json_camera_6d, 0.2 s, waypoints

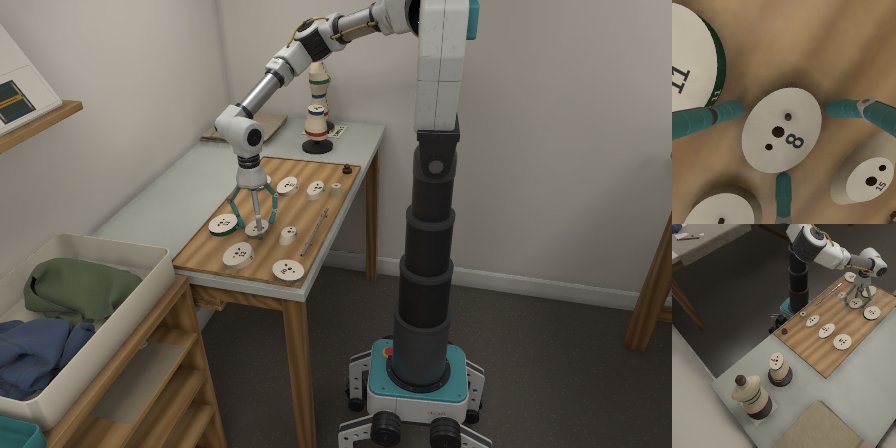R -227 9 1514, 3 84 55, 96 12 -23, 82, tips 0 -47 199, 41 24 199, -41 23 200. Base. Camera 1652, -3 -84 -55
{"arm": {"position": [-0.227, 0.009, 1.514], "rotation": [0.262, -0.533, 0.805, 0.965, 0.120, -0.234], "gripper": 0.082, "thumb": [0.000, -0.047, 0.199], "index": [0.041, 0.024, 0.199], "middle": [-0.041, 0.023, 0.200]}, "base": [0.000, 0.000, 0.000]}

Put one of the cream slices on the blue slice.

{"arm": {"position": [-0.227, 0.010, 1.514], "rotation": [0.261, -0.533, 0.805, 0.965, 0.121, -0.233], "gripper": 0.078, "thumb": [0.000, -0.044, 0.199], "index": [0.039, 0.022, 0.199], "middle": [-0.038, 0.022, 0.200]}, "base": [0.000, 0.000, 0.000]}
